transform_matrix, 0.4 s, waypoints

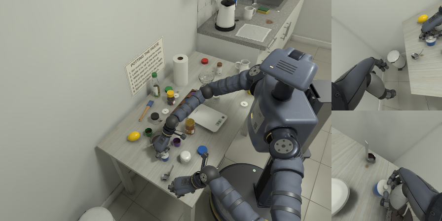R 581 -8 783, -1 0 -100, 67 74 -1, 11, tips 17 28 105, 18 65 106, 6 43 69, -10 40 61, -21 40 55. L 460 280 950, -1 0 -100, -100 9 0, 66, tips 15 -6 125, 24 -88 126, 7 -87 125, -10 -40 66, -21 -40 59. Base. Camera 441 720 1957, 9 -67 -73, -100 -6 -7
right matrix: -0.742 0.671 -0.005 0.581 0.671 0.742 -0.002 -0.008 0.002 -0.005 -1.000 0.783; gripper: 0.011; thumb: 0.017 0.028 0.105; index: 0.018 0.065 0.106; middle: 0.006 0.043 0.069; ring: -0.010 0.040 0.061; little: -0.021 0.040 0.055
left matrix: -0.087 -0.996 -0.005 0.460 -0.996 0.087 -0.005 0.280 0.005 0.005 -1.000 0.950; gripper: 0.066; thumb: 0.015 -0.006 0.125; index: 0.024 -0.088 0.126; middle: 0.007 -0.087 0.125; ring: -0.010 -0.040 0.066; little: -0.021 -0.040 0.059
base: 0.000 0.000 0.000

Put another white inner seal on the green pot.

right matrix: -0.655 0.756 -0.011 0.582 0.756 0.655 -0.008 -0.060 0.001 -0.013 -1.000 0.814; gripper: 0.015; thumb: 0.017 0.026 0.106; index: 0.017 0.068 0.107; middle: 0.006 0.043 0.074; ring: -0.010 0.040 0.064; little: -0.021 0.040 0.057
left matrix: -0.087 -0.996 -0.005 0.460 -0.996 0.087 -0.005 0.280 0.005 0.004 -1.000 0.950; gripper: 0.067; little: -0.022 -0.040 0.059
base: 0.000 0.000 -0.001
